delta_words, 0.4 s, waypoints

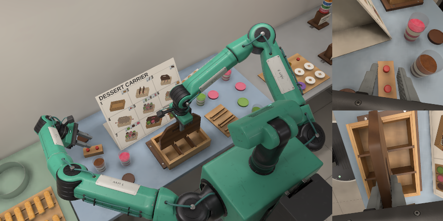R 29 1116 739, 0 100 -1, -54 1 84, 12. L -392 1186 711, 71 71 4, 5 1 -100, 34. Base. Camera 1280, -2 80 60, 100 3 0

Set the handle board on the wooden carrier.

R right 1 down 7 tipaway 0 close 12 L right 16 down 28 tipaway 0 B500500500
